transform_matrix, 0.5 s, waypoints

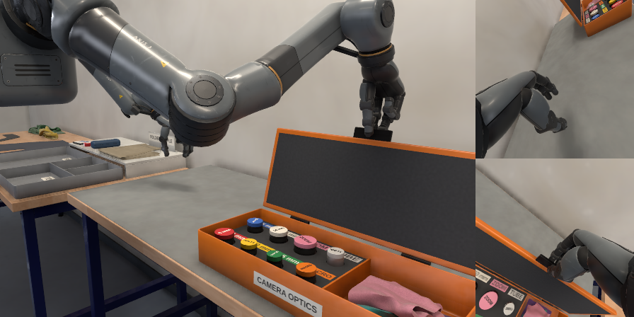R 563 -514 290, -17 0 -99, 98 -1 -17, 3, tips 17 35 124, 24 55 125, 6 55 125, -13 40 59. L 557 188 142, 2 -3 -100, -51 86 -4, 54, tips 17 -11 123, 27 -82 125, 6 -82 125, -13 -40 67. Camera -159 -885 397, 67 71 -21, 73 -68 0
right matrix: 0.011 0.985 -0.172 0.563 1.000 -0.012 -0.004 -0.514 -0.006 -0.172 -0.985 0.290; gripper: 0.003; thumb: 0.017 0.035 0.124; index: 0.024 0.055 0.125; middle: 0.006 0.055 0.125; ring: -0.013 0.040 0.059
left matrix: -0.862 -0.507 0.020 0.557 -0.508 0.861 -0.033 0.188 0.000 -0.039 -0.999 0.142; gripper: 0.054; thumb: 0.017 -0.011 0.123; index: 0.027 -0.082 0.125; middle: 0.006 -0.082 0.125; ring: -0.013 -0.040 0.067

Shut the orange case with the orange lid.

right matrix: 0.011 0.987 -0.158 0.558 1.000 -0.011 -0.001 -0.514 -0.002 -0.158 -0.987 0.291; gripper: 0.000; thumb: 0.017 0.042 0.122; index: 0.024 0.052 0.124; middle: 0.006 0.051 0.124; ring: -0.013 0.041 0.058
left gripper: 0.055; ring: -0.013 -0.040 0.066
